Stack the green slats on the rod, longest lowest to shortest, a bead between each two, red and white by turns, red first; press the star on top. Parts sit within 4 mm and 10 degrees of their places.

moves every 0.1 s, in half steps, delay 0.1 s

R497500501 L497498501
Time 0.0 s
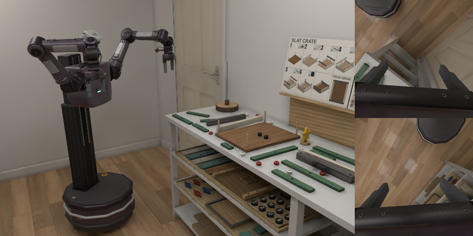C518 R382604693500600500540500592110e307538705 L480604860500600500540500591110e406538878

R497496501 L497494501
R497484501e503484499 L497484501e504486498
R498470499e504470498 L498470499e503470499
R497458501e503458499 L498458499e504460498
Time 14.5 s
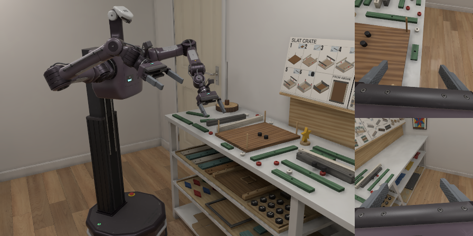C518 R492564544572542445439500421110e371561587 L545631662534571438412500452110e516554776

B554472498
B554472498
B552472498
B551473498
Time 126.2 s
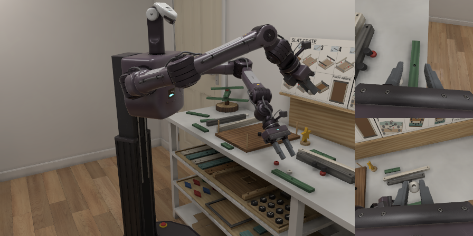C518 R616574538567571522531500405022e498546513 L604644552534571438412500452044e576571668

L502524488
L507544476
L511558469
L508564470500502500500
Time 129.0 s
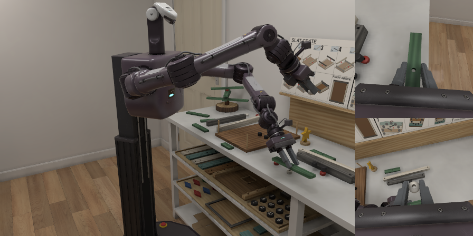C518 R616574538567571522531500405022e498546513 L607649546534570437412500453029e576574661

L513406551502498501500e505448544
L513408554502496501500e499456546
L514408552500496500500e495458545
L514408552
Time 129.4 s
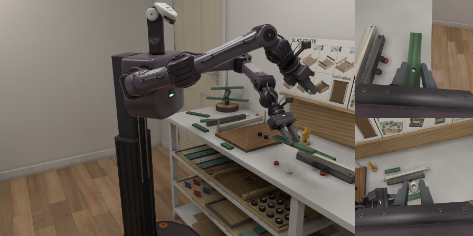C518 R616574539567571522531500405022e498546513 L610628556535571438413500451029e576564673

L514408552500498500500
L514406552
L512408553502496501500
L512406553
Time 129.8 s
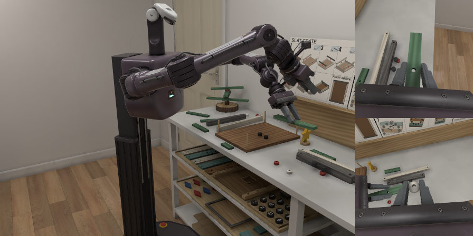C518 R616574539567571522531500405022e498546513 L614608567536570439414500449029e574555684

L513406551500498500500
L513408551500498500500
L513410551500496500500e485466522
L513414546
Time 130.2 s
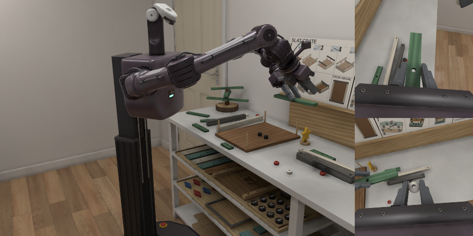C518 R616574539567571522531500405022e498546513 L617588579537571440415500447029e570549692

L510422543500498500500
L507444532
L504464518
L501484507
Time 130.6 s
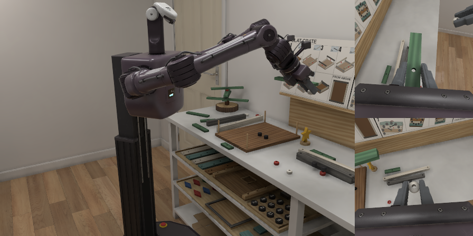C518 R616574539567571522531500405022e498546513 L619572588538570440416500446029e567544696

hold
hold
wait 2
L496496500
L494496499
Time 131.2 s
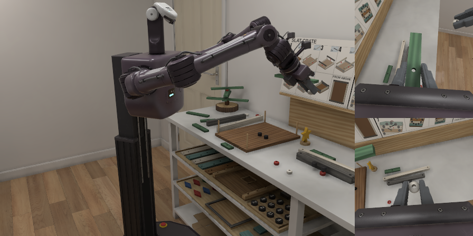C518 R616574539567571522531500405022e498546513 L620570589538571440416500446029e567543697

hold
L497498498
hold
hold
B499502503
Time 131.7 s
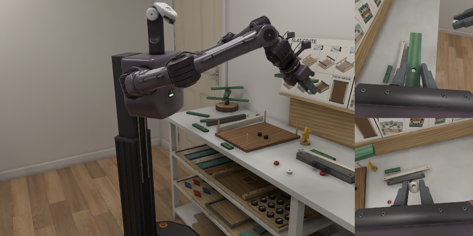C518 R616574539567571522531500405022e498546513 L620570589538571440416500446029e567543696

B495507513
B490513528
B485520542
B481526553
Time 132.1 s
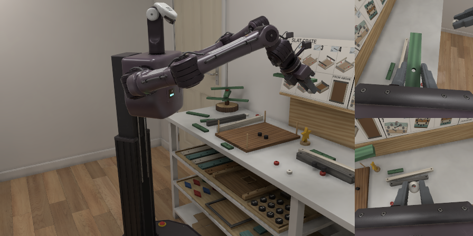C518 R619574547566570525535501406022e502546518 L620570597541571443418500442029e563543704

B477530562
B475533569
B473534572
B473533571
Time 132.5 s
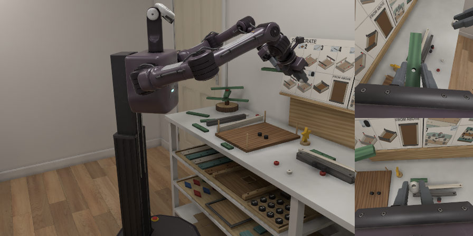C518 R627574595560571537552500414022e518546543 L619570645551571450430500428029e543543738

L495498497 B475532568
B478529561
B481524552
B486519540
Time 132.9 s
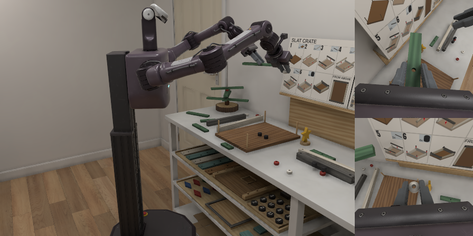C518 R625573648552571548568500427022e529546574 L607570695560570462446500416029e514543770

B491513527
B496506512
L501500494502498501500 B499504508
B500510517
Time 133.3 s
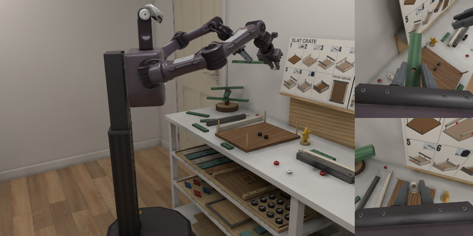C518 R621574670547571552574500433022e532546588 L599570715563570467454500411029e501543781

B499519532
B497528545
B496536556
B495541565
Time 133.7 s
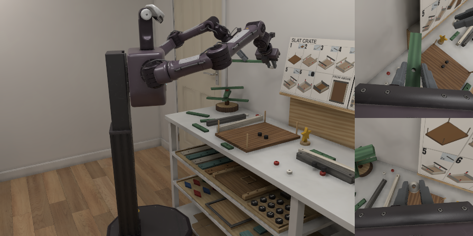C518 R620574690542570557580501440022e538546604 L595570734565571475463501407029e489543793

B495543570
B494543571
L499496490 B494542570
B495540566
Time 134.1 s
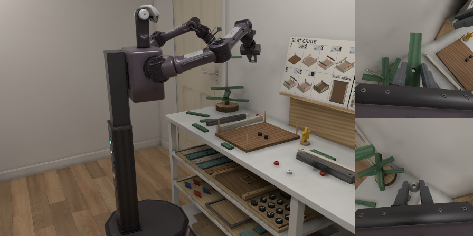C518 R606574747530571564591500458022e545546643 L572570784570571488483500401029e458543818

B496536559
B496530549
B497522537
B499513522
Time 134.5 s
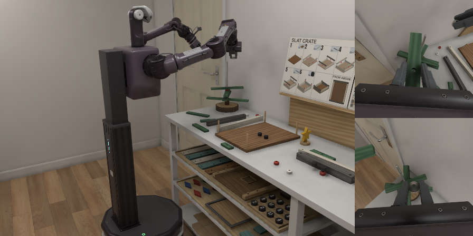C518 R585574792518571568597500475022e544546677 L545570822571571500501499400029e427543834

B500505509
hold
hold
hold
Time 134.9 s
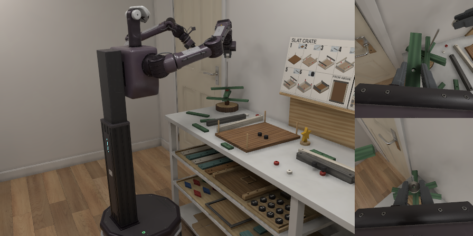C518 R580574799515571569598500479022e543546685 L539570828570571504505500400029e420542836

hold
hold
hold
hold
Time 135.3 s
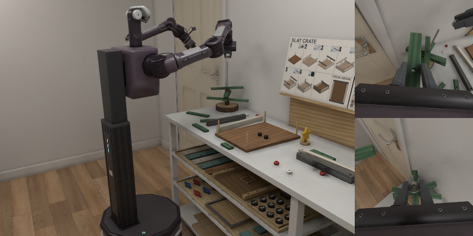C518 R580574800515571569598500479022e543546685 L538570828571571504505500400029e419543836

hold
hold
R497504501
R496510507
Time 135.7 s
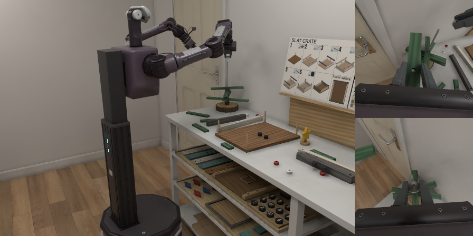C518 R580574800515571569598500479022e543546685 L539570828570571504505500400029e419543836

R498512508
R499510506
R498504503
R498500499
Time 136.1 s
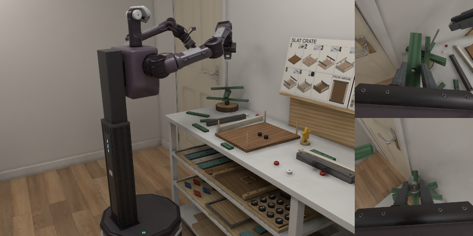C518 R580576802515571569598500479022e543547687 L539570828570571504505500400029e420543836

hold
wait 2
R498500503
R499504513
R500508525
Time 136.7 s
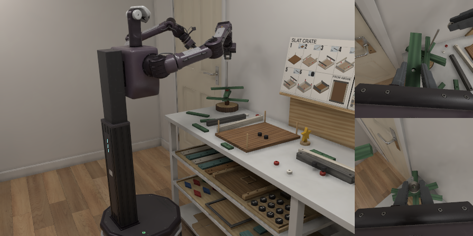C518 R580577802515571569598500479022e543547687 L539570828570571504505500400029e419543836

R500508532
R500506528
R499504518
R499506506
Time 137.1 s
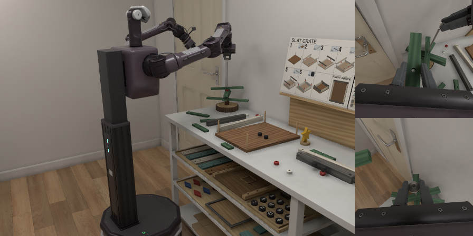C518 R581579809515571569598500479022e541547694 L539570828570571504505500400029e419543836

R499510497
R498514496
R498516496
R498524496
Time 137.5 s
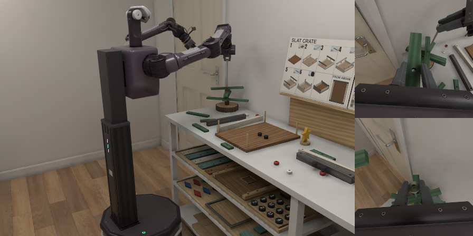C518 R581581811515571569598500479022e541548695 L539570828570571504505500400029e419543836

R499532497
R499536497
R498540496
R498562496
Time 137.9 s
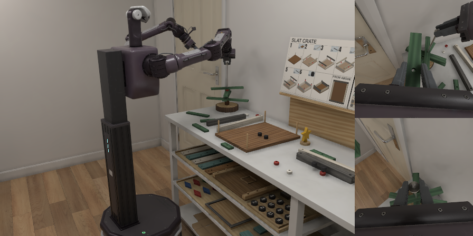C518 R581588811515571569598500479022e542551694 L539570828570571504505500400029e419543836

R498586496
R499598497
R499594497
R498586496
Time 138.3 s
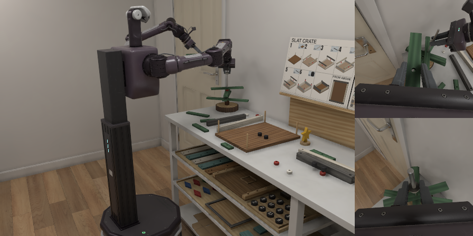C518 R581605811515571569598500479022e544560692 L539570828570571504505500400029e419543836

R498576496
R498556496
R498534496
R498518496
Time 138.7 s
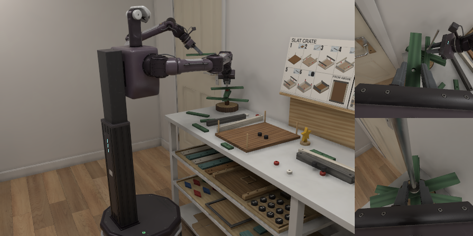C518 R581622811515571569598500479021e544569691 L539570828570571504505500400029e419543836

R499508497500500500523
R499504497
R498504496
hold
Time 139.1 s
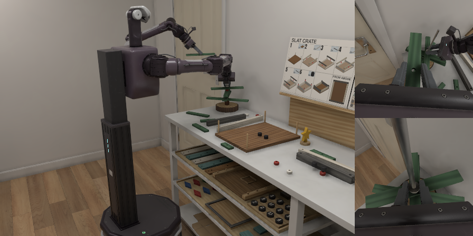C518 R581625811515571569598500479021e544570692 L539570828570571504505500400029e419543836

hold
hold
hold
hold
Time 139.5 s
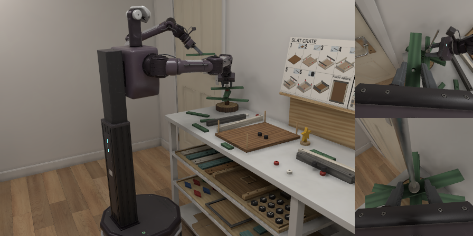C518 R581625810515571569598500479044e544570691 L539570828570571504505500400029e419543836

hold
hold
hold
R500496496
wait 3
R496490486 L511500493
R494480474 L526502487500502500500
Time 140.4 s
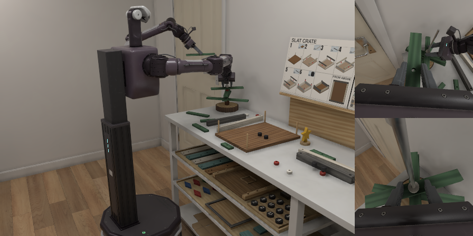C518 R581625810515571569598500479044e544570691 L539570828570571504505500400029e419543836

R490464453 L550508477500504500500
R487452433500502500500 L571512471501506498500
R496456413500510500500 L588514467501506498500
R506474400500518500500 L591514464500506500500
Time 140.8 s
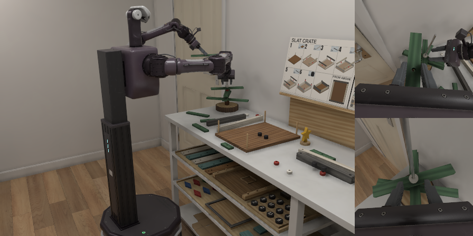C518 R579618801516571569598500478044e547568681 L549572825571571501502500400029e429542834

R517496397500528500500 L589514465500506500500
R526512397499534502500 L580512469501506498500
R528518398499536502500 L556508479501504498500
R528518398500536500500 L532504488501502498500
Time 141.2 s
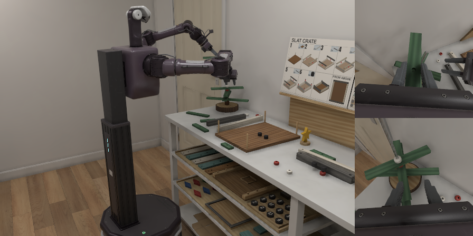C518 R583616779529571565591500459044e547568661 L569575818570571498497500400029e447541827

R525518399500536500500 L512498495
R525518399500536500500
R526518397500536500500e478498446
R529518397498536499500
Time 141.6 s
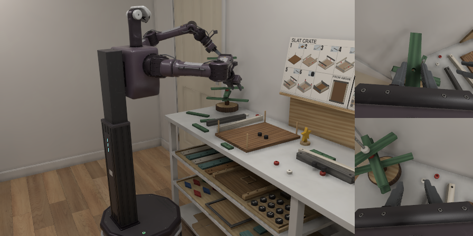C518 R590621757545571555577500436044e542570645 L574576816571571497496500400029e451541824

R528518398498536499500
R526520397500536500500
R526518397500536500500
R524518396500536500500
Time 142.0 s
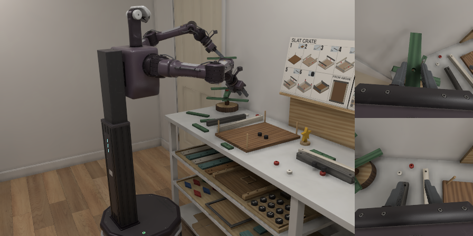C518 R596625734559570540556500417044e536570632 L574576816571571497496500400029e451541824

R522518395500536500500
R520518396498536499500
R517518397498536499500
R513518397500536500500
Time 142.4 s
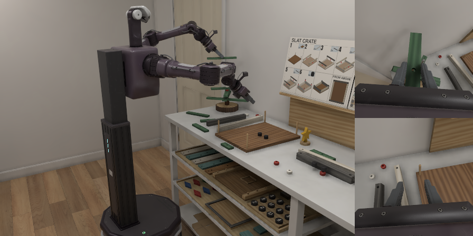C518 R602629711567570523532500405044e530570623 L574576816571571497496500400029e451541824

R511518396500536500500
R507518394500536500500
R503518394500538500500
R500516394498538499500
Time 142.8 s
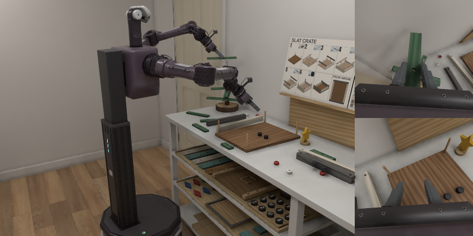C518 R605634687571571504505501400044e524569616 L574576816571571497496500400029e451541824

R496516394497536501500
R494518393499536502500
R491518394500536500500
R489518393500536500500
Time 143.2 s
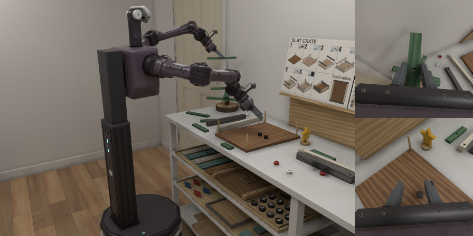C518 R605638664569571484477500403044e518568612 L574576816571571497496500400029e451541824

R488518392500536500500
R488516395498536499500
R488518395498536499500
R488518395500536500500
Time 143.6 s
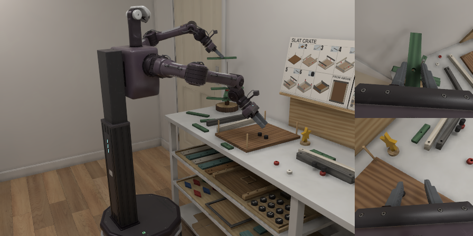C518 R603643640562571466451500413044e514566609 L574576816571571497496500400029e451541824

R487516396500536500500
R487516396500536500500
R486516395500536500500
R486516395500536500500
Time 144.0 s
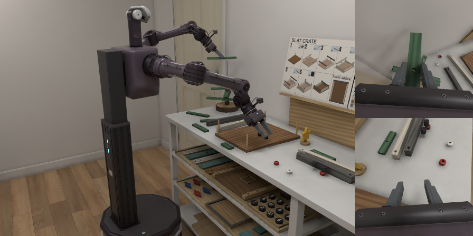C518 R601647617550571450429500430044e512565607 L574576816571571497496500400029e451541824

R486516403500534500500
R487514414498530499500
R491510440498522499500
R493504464500514500500
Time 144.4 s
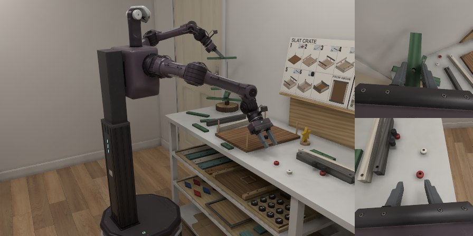C518 R599651595536571439413500450044e513566608 L574576816571571498496500400029e451541824

R494500483
hold
hold
hold
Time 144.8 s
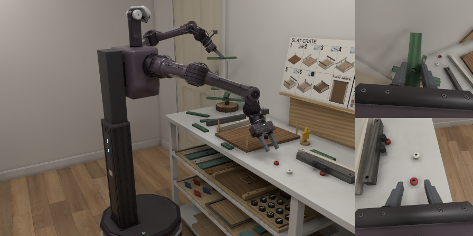C518 R598652590532571437410500456044e514566609 L574576816571571497496500400029e451541824

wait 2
R498498503 L495498502
R497496505 L493498505
hold
L496498502
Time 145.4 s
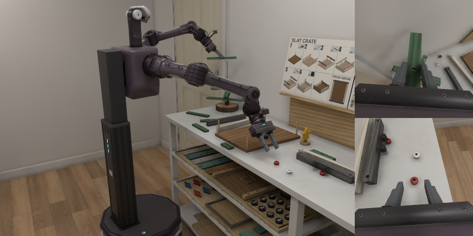C518 R598652590532571437411500455044e514567609 L574576816571571498496500400029e451541824

R497498501
hold
R498500499 L499500497
R501506494 L505502491
